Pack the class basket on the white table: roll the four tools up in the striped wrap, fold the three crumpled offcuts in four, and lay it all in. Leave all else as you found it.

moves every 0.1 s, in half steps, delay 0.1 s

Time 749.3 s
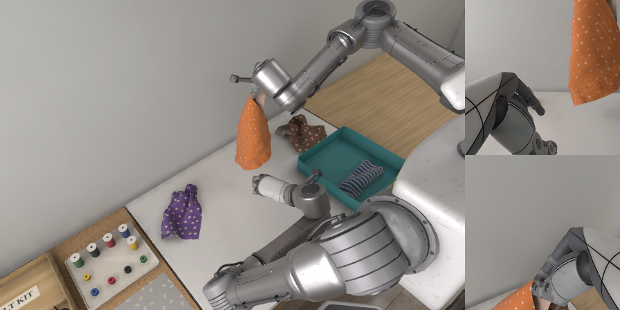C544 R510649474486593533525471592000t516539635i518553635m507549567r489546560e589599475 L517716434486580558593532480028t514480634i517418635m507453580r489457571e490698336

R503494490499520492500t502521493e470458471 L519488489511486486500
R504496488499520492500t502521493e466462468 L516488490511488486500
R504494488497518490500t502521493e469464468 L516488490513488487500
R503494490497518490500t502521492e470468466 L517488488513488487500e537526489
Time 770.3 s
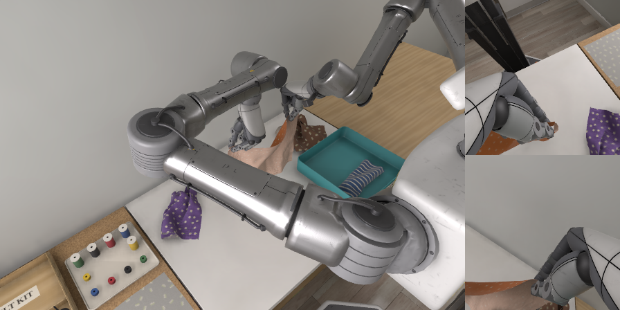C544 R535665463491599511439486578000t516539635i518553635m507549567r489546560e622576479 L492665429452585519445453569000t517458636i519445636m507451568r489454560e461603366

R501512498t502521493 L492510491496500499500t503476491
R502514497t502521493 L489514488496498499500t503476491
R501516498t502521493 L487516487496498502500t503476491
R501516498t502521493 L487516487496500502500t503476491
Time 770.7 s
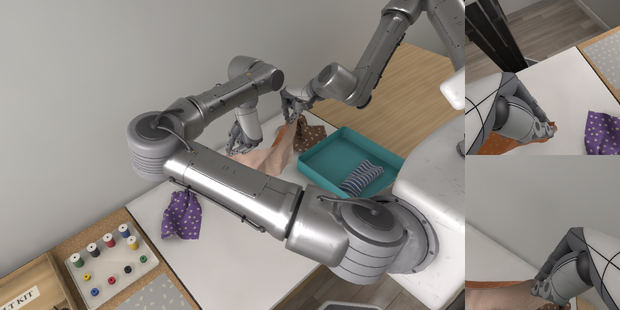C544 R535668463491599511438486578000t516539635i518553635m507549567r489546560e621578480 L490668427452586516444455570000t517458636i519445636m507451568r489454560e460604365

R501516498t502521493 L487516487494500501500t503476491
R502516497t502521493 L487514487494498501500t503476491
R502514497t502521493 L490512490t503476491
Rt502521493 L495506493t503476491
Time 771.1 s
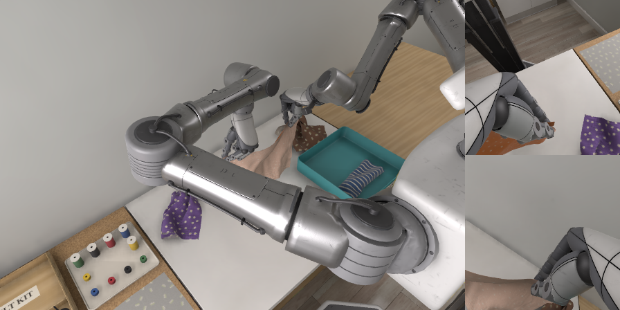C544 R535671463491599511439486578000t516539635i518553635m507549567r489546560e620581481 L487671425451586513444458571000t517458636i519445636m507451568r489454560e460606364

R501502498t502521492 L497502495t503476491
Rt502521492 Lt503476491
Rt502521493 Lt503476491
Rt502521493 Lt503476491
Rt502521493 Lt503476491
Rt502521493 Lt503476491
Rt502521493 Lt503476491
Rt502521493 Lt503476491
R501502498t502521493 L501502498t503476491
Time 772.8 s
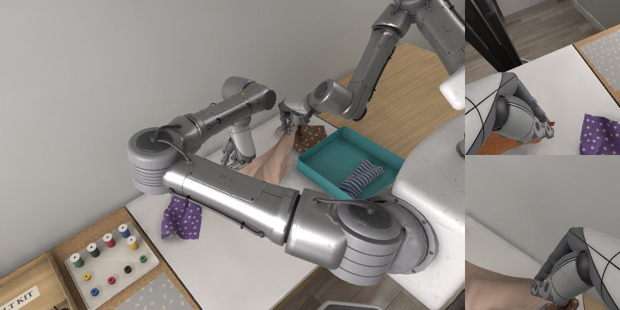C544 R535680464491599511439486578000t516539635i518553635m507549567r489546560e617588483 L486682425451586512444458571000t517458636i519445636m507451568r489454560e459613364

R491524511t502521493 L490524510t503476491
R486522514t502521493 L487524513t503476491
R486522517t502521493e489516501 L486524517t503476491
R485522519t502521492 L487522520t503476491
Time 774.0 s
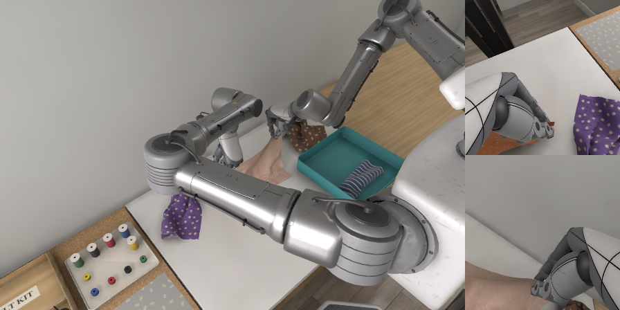C544 R525696477492599511438486578000t516539635i518553635m507549567r489546560e612600485 L475698438451586512443458571000t517458636i519445636m507451568r489454560e464623372

R485520519t502521493e487520500 L485520519t503476491
R485522519t502521492e487522500 L485522519t503476491
R485522519t502521492e487522500 L485522519t503476491
R485520519t502521493 L485520519t503476491
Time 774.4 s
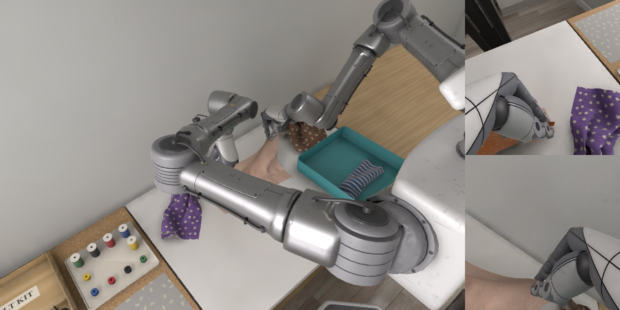C544 R521701481492599511438486578000t516538635i518553635m507549567r489546560e609603485 L472703442451586512444458571000t517458636i519445636m507451568r489454560e466626375

R485522519t502521493 L485520516t503476491
R485520519t502521493 L486520517t503476491
R486518517t502521493 L485520519t503476491
R488518516t502521493 L488518516t503476491
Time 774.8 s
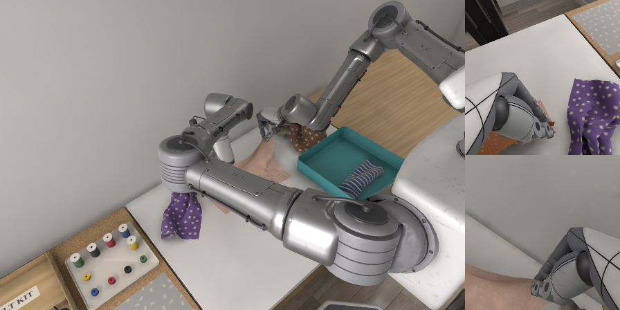C544 R518705486492599511438486578000t516539635i518553635m507549567r489546560e607607485 L468708446451586512444458571000t517458636i519445636m507451568r489454560e469629379

R489516514t502521493 L490516513t503476491
R493510509t502521493 L494510508t503476491
R496504505t502521493 L496504505t503476491
Rt502521492 Lt503476491
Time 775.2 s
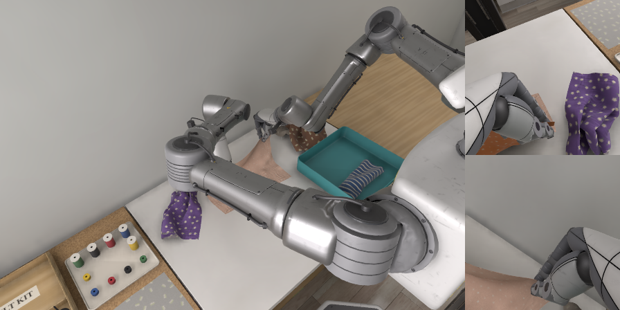C544 R516708488492599511439486578000t516539635i518553635m507549567r489546560e606610485 L467710448451586512444458571000t517458636i519445636m507451568r489454560e471631381

Rt502521492 Lt503476491
Rt502521493 Lt503476491
Rt502521493 Lt503476491
Rt502521493 Lt503476491
Rt502521493 Lt503476491
Rt502521493 Lt503476491
R501500498t502521493 L501500498t503476491
R501504498500502500500t502521493 L499504502500502500500t503476491
R500510500500504500500t502521493e490510497 L494508508501506498500t503476491
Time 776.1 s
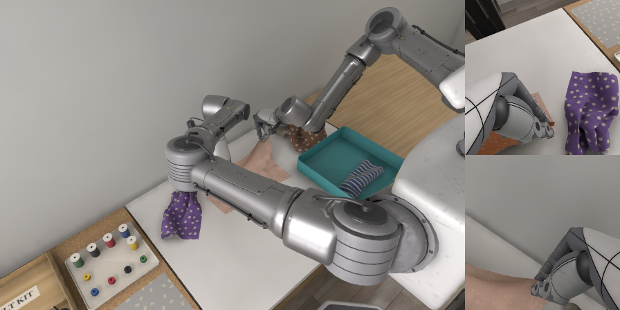C544 R516708488491599511439486578000t516539635i518553635m507549567r489546560e606611485 L467711449451586513444458571000t517458636i519445636m507451568r489454560e471631381

R499516502500506500500t502521492e485510496 L490514513502508497500t503476491
R499518504500508500500t502521492 L489516517504510495500t503476491
R500520503500510500500t502521493 L489518517504512495500t503476491
R505520497503508502500t502521493 L495516509504510498500t503476491
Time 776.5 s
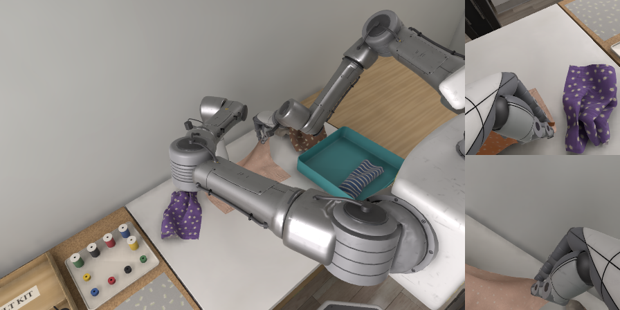C544 R516712489492599511443486581000t516538635i518553635m507549567r489546560e604614484 L464714452454587517447458574000t517458636i519445636m507451568r489454560e473634383

R509516489505506504500t502521493 L501512498504506501500t503476491
R516512480508502506500t502521493 L509510489504504501500t503476491
R520508475511500506500t502521493 L515508481504502501500t503476491
R522508472511500506500t502521493e500524500 L517506475503500502500t503476491
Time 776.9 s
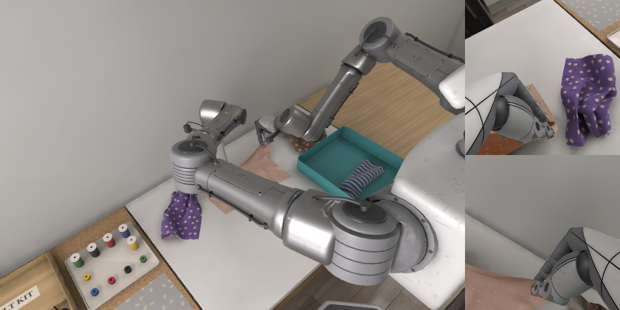C544 R518715487489598516446481582000t516539635i518553635m507549567r489546560e604619484 L465717452456587521450457575000t517458636i519445636m507451568r489454560e472635381

R524508470511500506500t502521493e498522499 L518508474505500504500t503476491
R522512472509500507500t502521492e498524499 L520510475t503476491
R521514473511500509500t502521492 L519510476504500501500t503476491
R520518472512500507500t502521493 L519514476503500502500t503476491e493504489
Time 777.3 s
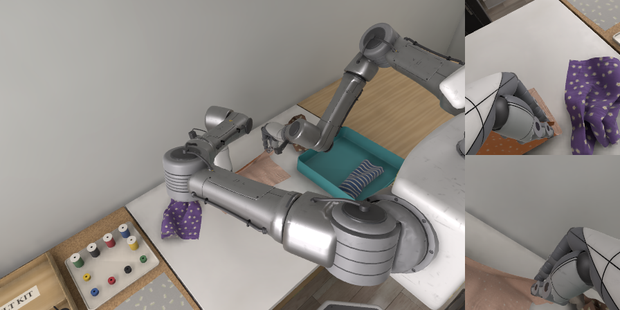C544 R523718480483596524447471580000t516538635i518553635m507549567r489546560e605624484 L469720447454585524451453574000t517458636i519445636m507451568r489454560e468637376

R521518473512500507500t502521493 L517514475503500502500t503476491e495504491
R521520473511500506500t502521493e504548495 L519518476503500502500t503476491
R520520475509500507500t502521493e514562496 L519518476504500501500t503476491
R519520476511500509500t502521493e512560494 L517516478504500501500t503476491
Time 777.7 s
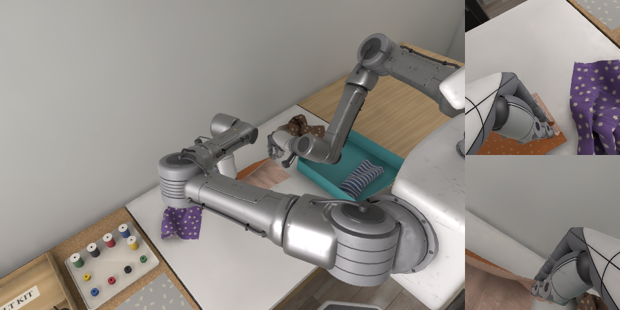C544 R526721476480593531449463577000t516538635i518553635m507549567r489546560e606633483 L472723443452584526452450573000t517458636i519445636m507451568r489454560e466638372

R519522476512500507500t502521493e505552491 L516518477503500502500t503476491
R517522475511500506500t502521493e506552489 L517520478503500502500t503476491
R516524477509500507500t502521492e514560488 L516522480503500502500t503476491
R517526478509500507500t502521492e514558488 L516522480505500504500t503476491
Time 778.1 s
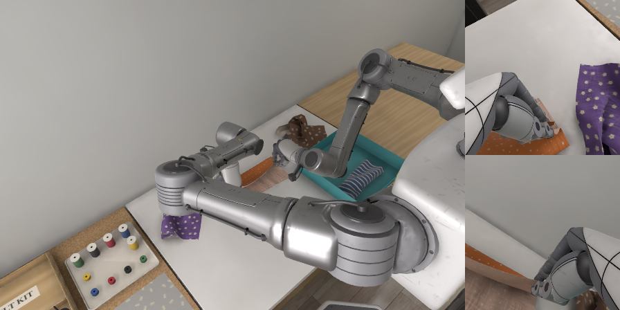C544 R529726471475589538451454574000t516539635i518553635m507549567r489546560e608645481 L476727439451582528453448571000t517458636i519445636m507451568r489454560e465640369

R518524481511500506500t502521493 L516522480t503476491
R516524480511500506500t502521493e507548485 L516522480504500501500t503476491
R515526478508500506500t502521493e518556484 L514522483504500501500t503476491
R515528481506500505500t502521493e518552484 L512522482503500502500t503476491
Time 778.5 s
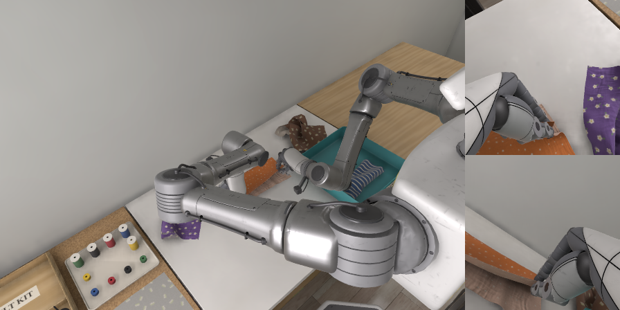C544 R532732468471585544453447571000t516538635i518553635m507549567r489546560e611656478 L479732435449581531454445569000t517458636i519445636m507451568r489454560e464644367

R515526484506500505500t502521493 L514522483t503476491
R512520489505500504500t502521493 L510516487502500501500t503476491
R507512491503500502500t502521492e507522491 L506510492t503476491
R504506495t502521492e508516493 L504504495t503476491
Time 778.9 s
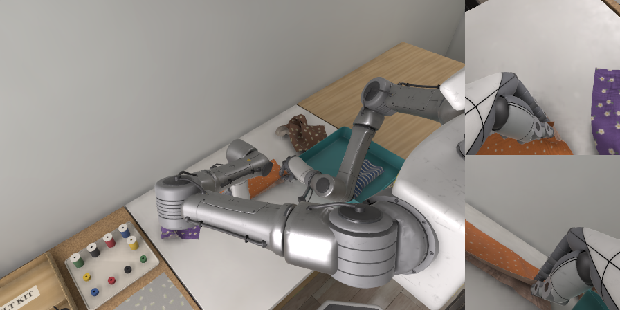C544 R535736465468582547455443569000t516538635i518553635m507549567r489546560e613662476 L481737432448580532455443569000t517458636i519445636m507451568r489454560e464646365

Rt502521493e505508497 Lt503476491
Rt502521493 Lt503476491
R501498498t502521493 Lt503476491
Rt502521493 Lt503476491
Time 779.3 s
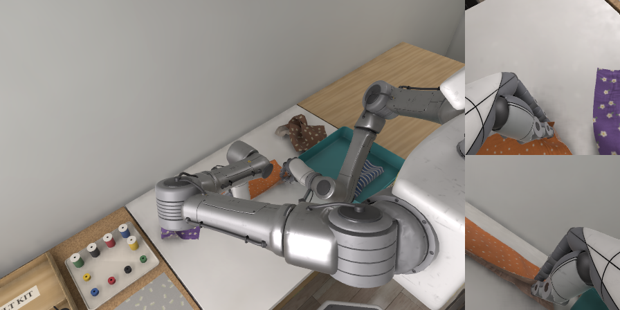C544 R535737465468582548455443569000t516538635i518553635m507549567r489546560e614663475 L481737432448580532455443569000t517458636i519445636m507451568r489454560e465646366

Rt502517494i503486494m500500502r500500501 Lt502481493i502516493m500500502r500500501
Rt500505497i500501499m500499506r500498505 Lt500496497i500501498m500501506r500502505
Rt499494499i497515500m500497509r500498508 Lt498509498i498485500m500502511r500503508
Rt498489500i494520501m500498509r500500507 Lt498513499i498483500m500501509r500501506
Rt498488500i495518500m500500507r500499506 Lt498515499i498483500r500501506
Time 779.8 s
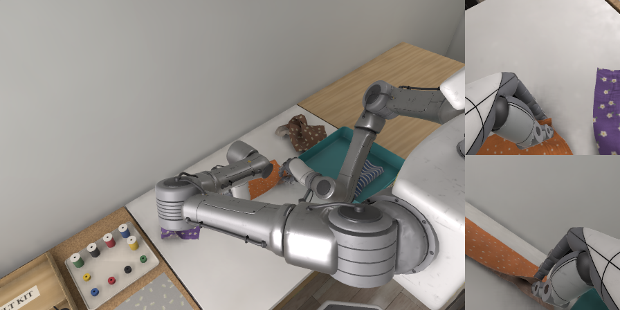C544 R535737465468582548455443569004t516535634i518565635m507546576r489545567e614663475 L481737432448580532455443569004t516464634i517435635m507453578r489456567e465646366

Rt499494500i498508500r500499504 Lt499508500i500493500m500500502r500500504
Ri499501500 Lt500502500i500499500m500500502
Rt499496501
hold
R501498498 L501496498
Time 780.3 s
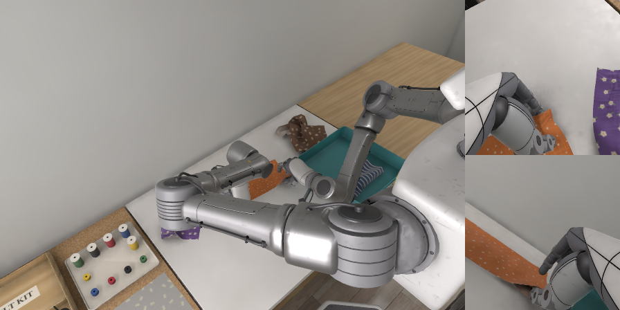C544 R535737465468582548455443569012t515531634i516572636m507547580r489544571e614663476 L481737432448580532455443569014t515471634i517428635m507453580r489456571e465646366

R501496498t499495501
L501494498
R501496498
R501496498 L501494498
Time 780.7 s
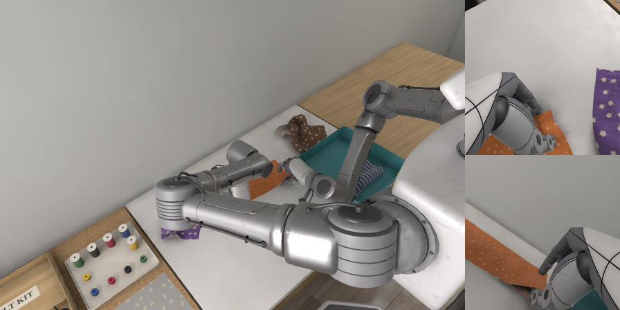C544 R535736465468582548455443569014t515529634i516572636m507547580r489544571e614663476 L481736432448580532455443569014t515471634i516428635m507453580r489456571e464646365

R501496498
L501496498
R501496498 L502498497
R504496495 L502498494
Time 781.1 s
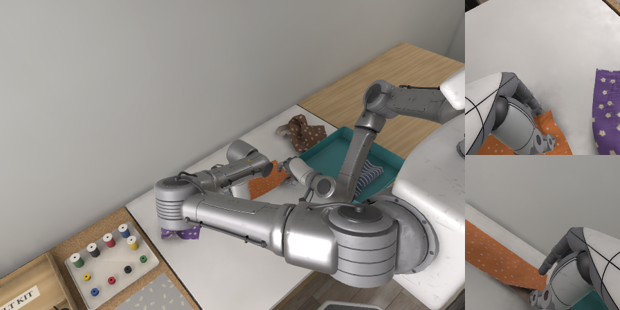C544 R535736465468582548455443569016t515527635i516572636m507547580r489544571e614663476 L481736432448580532455443569014t515471634i516428635m507453580r489456571e464646365

R507498491t500501500 L507496488
R510498485t500502500 L511496483
R513496480t500503500 L515496478
R514494476 L516494474
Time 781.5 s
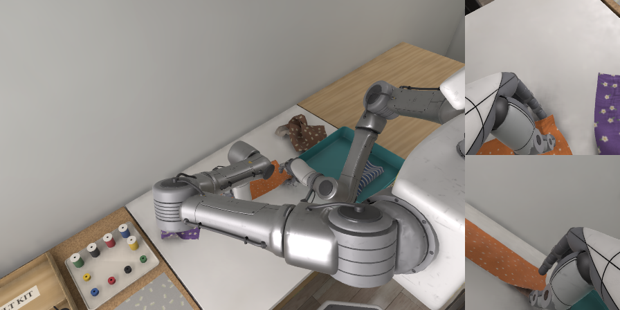C544 R537736462468582547455443569015t515529635i516572636m507547580r489544571e615664475 L483736429448580532455443569014t515471634i516428635m507453580r489456571e463646364

R513488474498496499500e518512499 L514490473
R509482476495492496500e523502506 L514484470
R505476478494486495500 L512476469498500499500
R499468479491482493500 L509468466497500498500
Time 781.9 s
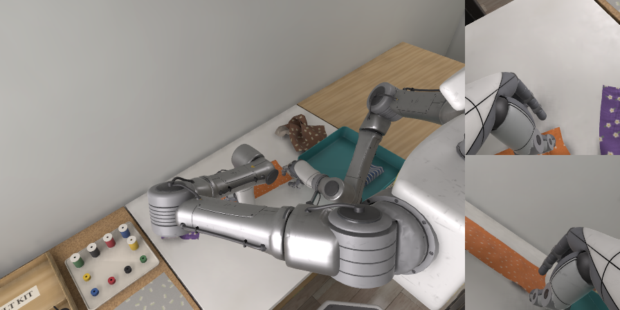C544 R538732457468584543450446568014t515530635i516572636m507547580r489544571e618664476 L486732423449580532455443569014t515471634i516428635m507453580r489456571e461644360

R495466481490478490500 L506468469495500496500
R490468487490476490500 L504470472494498498500
R485474493493474489500e497436526 L499472479
R482478501494472488500 L496474486497498498500
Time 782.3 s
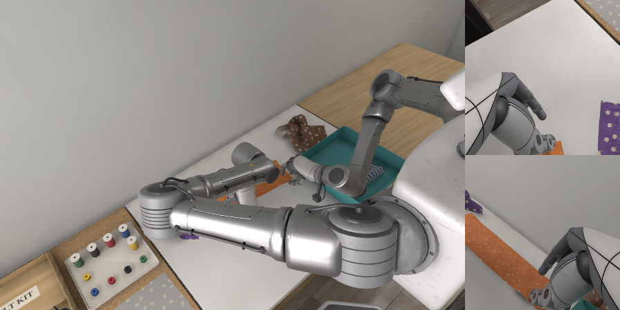C544 R536726454468589531433455559014t515530635i516572636m507547580r489544571e619653481 L486726417450582529453446570014t515471634i516428635m507453580r489456571e458640356

R479480504494470488500 L492476491495498496500
R476482504494468488500 L492478494495496496500
R475482506494468488500e496430518 L492478494497496498500
R475482506494468488500 L492478491496496499500
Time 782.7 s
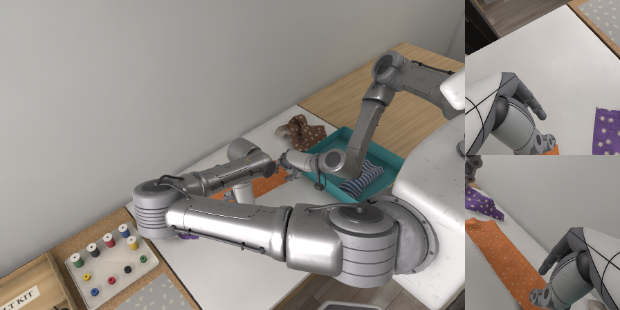C544 R530723455471593521417464543014t515530635i516572636m507547580r489544571e618640486 L484721415451584525450450571014t515471634i516428635m507453580r489456571e457636355

R475482506496470486500 L492478491496498499500
R475484506496470486500 L492478494497498498500
R476482504494468488500 L492478494497496498500
R477482507494468488500 L492478491495496496500
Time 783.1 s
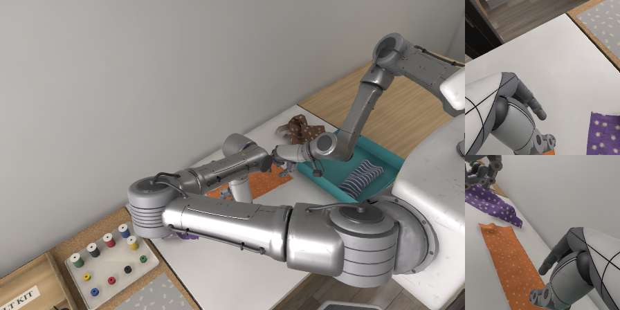C544 R526720455475596513408473527014t515530635i516572636m507547580r489544571e617628487 L482717414452585522448452571014t515471634i516428635m507453580r489456571e456633353

R475482506494470488500e484446500 L493478492
R473482504496470486500e477452497 L493478492497498498500
R473482504496470486500e477458497 L491478493497496498500
R475484503494470488500e480466497 L491480493497496498500
